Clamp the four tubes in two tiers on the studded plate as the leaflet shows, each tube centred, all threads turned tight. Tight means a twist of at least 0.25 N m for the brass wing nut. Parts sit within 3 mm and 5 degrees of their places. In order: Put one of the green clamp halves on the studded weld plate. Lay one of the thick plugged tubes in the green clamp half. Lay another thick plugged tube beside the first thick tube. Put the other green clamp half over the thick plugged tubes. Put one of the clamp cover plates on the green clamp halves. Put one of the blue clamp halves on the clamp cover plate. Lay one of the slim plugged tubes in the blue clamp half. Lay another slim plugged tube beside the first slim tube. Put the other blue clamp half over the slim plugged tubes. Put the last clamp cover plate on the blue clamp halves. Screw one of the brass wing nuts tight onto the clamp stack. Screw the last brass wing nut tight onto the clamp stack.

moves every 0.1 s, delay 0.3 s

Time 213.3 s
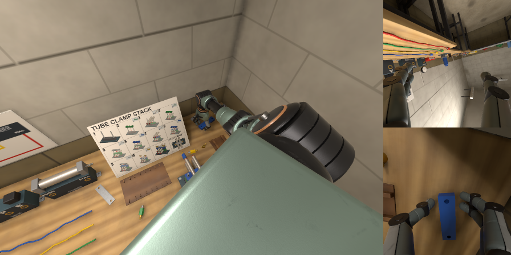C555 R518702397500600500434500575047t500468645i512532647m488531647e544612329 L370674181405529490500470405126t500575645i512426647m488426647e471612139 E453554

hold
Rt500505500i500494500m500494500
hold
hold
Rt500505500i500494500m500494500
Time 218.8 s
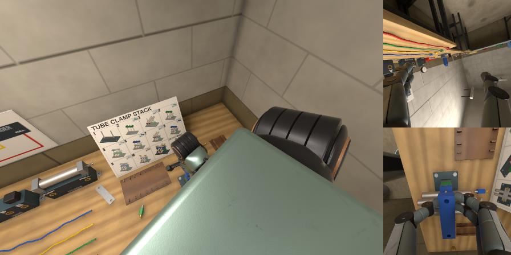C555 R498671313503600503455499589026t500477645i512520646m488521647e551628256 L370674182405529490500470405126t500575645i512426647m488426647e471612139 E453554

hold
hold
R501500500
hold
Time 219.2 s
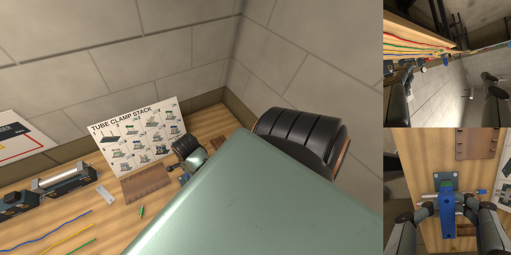C555 R498672313503600503455499589026t500477645i512520646m488521647e551628256 L370674182405529490500470405126t500575645i512426647m488426647e471612139 E453554

R501501500
R501504500499501500500
R501509500
R501512501
R501513500
R501511500
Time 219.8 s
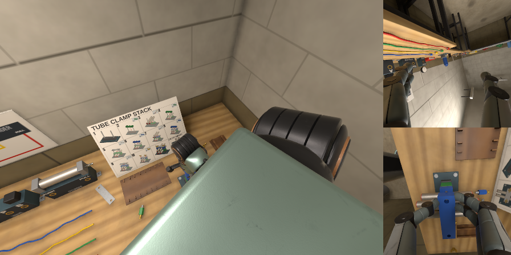C555 R498673313503600502455499589026t500477645i512520646m488521647e551628256 L370674182405529490500470405126t500575645i512426647m488426647e471612139 E453554

R500507500
R501504500
hold
hold
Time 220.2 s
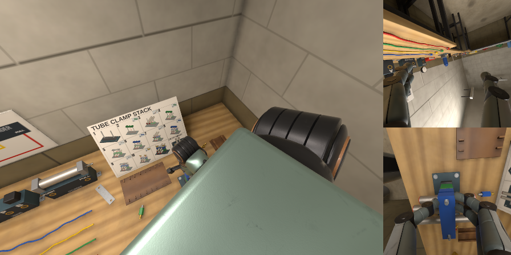C555 R498678313503600502456500590026t500477645i512520646m488521647e553628256 L370674182405529490500470405126t500575645i512426647m488426647e471612139 E453554

Rt500520492i500484495m500483494
Rt500508497i500493498m500493498
Rt500499500i500501500m500501500
Rt500498500i500502500m500502500
Rt500497500i500503500m500503500
Rt500497500i500504500m500504500
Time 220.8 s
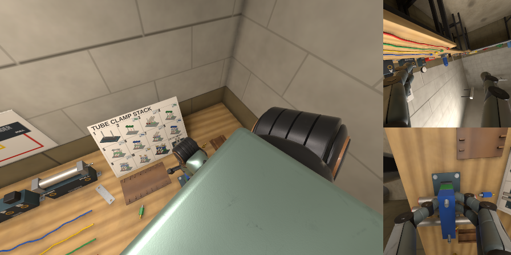C555 R498679313503600502456499590027t500477645i512521647m488521647e553628256 L370674182405529490500470405126t500575645i512426647m488426647e471612139 E453554

Rt500494500i500506500m500508500
Rt500497500m500508500
Rt500498500m500508500
hold
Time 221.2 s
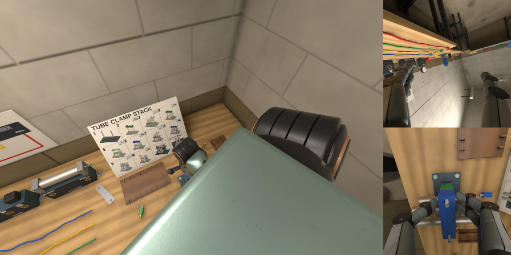C555 R498679313503600502456500590034t500473645i512524647m488524647e553628256 L370674182405529490500470405126t500575645i512426647m488426647e471612140 E453554

R500499501
R500492501
R500483500m500499500
R500478500m500497500
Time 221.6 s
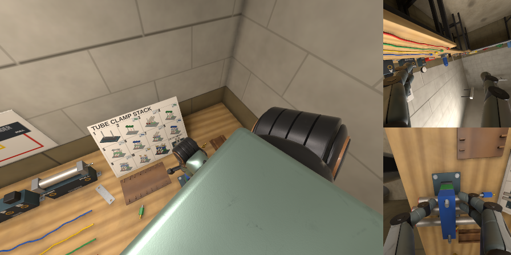C555 R498679313503600502456500590042t500470645i512528647m488532647e553628256 L370674182405529490500470405126t500575645i512426647m488426647e471612139 E453554

R501478500
R501485500
hold
hold
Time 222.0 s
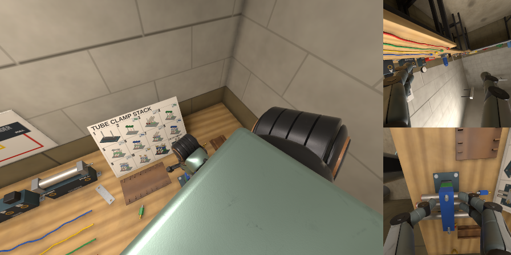C555 R498673313502600502456499590042t500470645i512529647m488531647e552628256 L370674182405529490500470405126t500575645i512426647m488426647e471612139 E453554

hold
hold
hold
R501500501
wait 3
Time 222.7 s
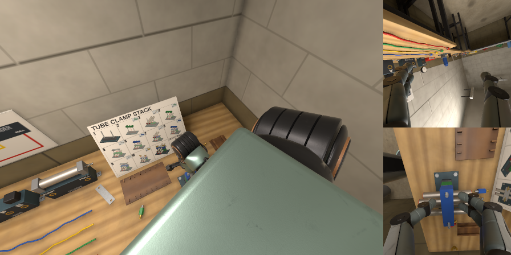C555 R498670313503600502456500590042t500470645i512529647m488530647e551628256 L370674182405529490500470405126t500575645i512426647m488426647e471612139 E453554

Rt500498501i500502500m500501500
Rt500489503i500511502m500510502
Rt500475504i500523503m500522503
Rt500463501i500536501m500536501
Rt500466498i500535498m500535498
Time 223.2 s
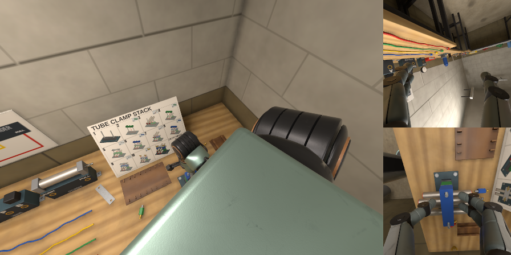C555 R498670313503600502456500590043t500469646i512529647m488530647e551628257 L370674182405529490500470405126t500575645i512426647m488426647e471612139 E453554

Rt500479497i500525497m500525497
Rt500488496i500512497
Rt500494498
Rt500497499
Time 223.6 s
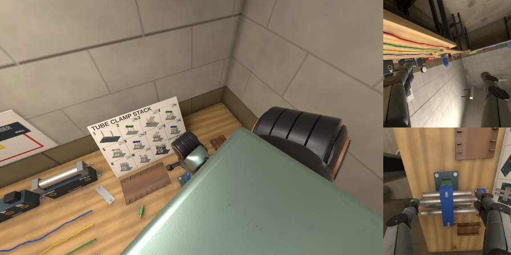C555 R498670313503600502456500590118t500432648i512567649m488567649e551628257 L370674182405529490500470405126t500575645i512426647m488426647e471612139 E453554

R499500502502502502500t500507500i500494500m500493500
R494502506505506506500t500513500i500488500m500488500
R489505510509510512500t500512500i500488500
R485508515513514518500t500510499i500489499m500491499
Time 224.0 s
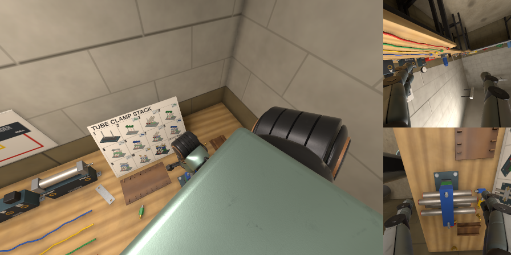C555 R498670313503600502456499590126t500424645i512573647m488574647e551628257 L370674182405529490500470405126t500575645i512426647m488426647e471612139 E453554

R482509518515517523500t500507500i500489500m500490500
R481509519514518526500t500506500i500489500m500489500
R480509519513518528500t500505500i500488500m500489500
R480510519512517528500t500506500i500489498m500489500
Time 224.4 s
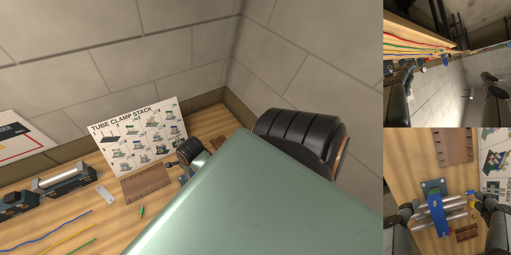C555 R493673318485597517472479594103t500439646i512559647m488560647e556626253 L370674182405529490500470405126t500575645i512426647m488426647e471612139 E453554

R482509517510514526500t500507500i500488493m500489496
R486507513507510521500t500508500i500488487m500489491
R490505509505507516500t500509499i500488486m500488486
Rt500509495i500496493m500489487
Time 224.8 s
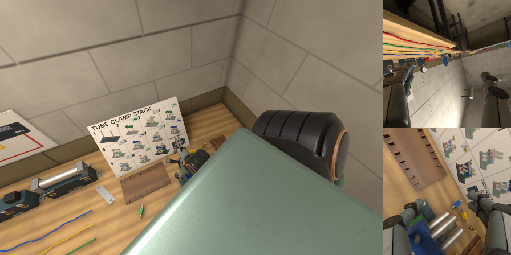C555 R484676326459582540507459591083t500446646i512545646m488547647e564622249 L370674182405529490500470405126t500575645i512426647m488426647e470612139 E453554

Rt500509491i500497495m500496493
R500500501t500509488i500498498m500497496
R500500501t500511490i500500499m500501500
Rt500510499i500496499m500496498
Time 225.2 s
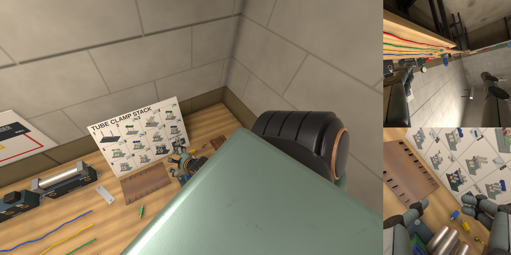C555 R480678330449571548522457587058t500457643i512532633m488532633e567621248 L370674182405529490500470405126t500575645i512426647m488426647e471612139 E453554

Rt500499500i500499500m500499500 B500506500
Rt500499497 B501516500
Rt500500495 B501529500
Rt500503498i500497499m500496499 B501540500
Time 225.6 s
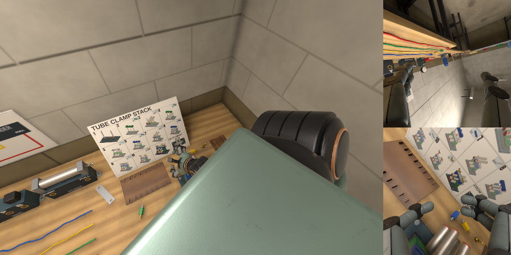C555 R480678330449571548522456587044t500469634i512530631m488530631e567621248 L370674182405529490500470405126t500575645i512426647m488426647e471612139 E453554

Rt500500499i500501500m500500499 B502550500
Rt500502499i500498499m500497499 B502559500
Rt500500498i500502500m500502500 B503565499
Rt500500499i500501500 B502568499
